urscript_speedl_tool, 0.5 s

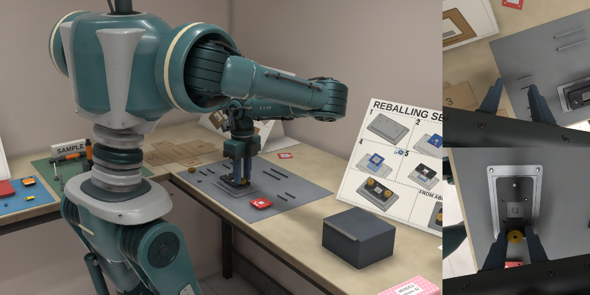R 50 593 1316, 0 100 -2, 69 2 72, 30. L 30 523 1544, 19 98 0, 5 -1 -100, 40. Base. Camera 638, -1 35 93, 100 2 0

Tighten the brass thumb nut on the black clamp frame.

speedl(in_tool([0.001, 0.001, -0.001, -0.02, -0.01, -2.08]), a=5) # right
rq_move(186) # right
speedl(in_tool([0.000, 0.000, 0.000, 0.00, 0.00, 0.00]), a=5) # left
rq_move(162) # left
set_base([0.000, 0.000, 0.000])
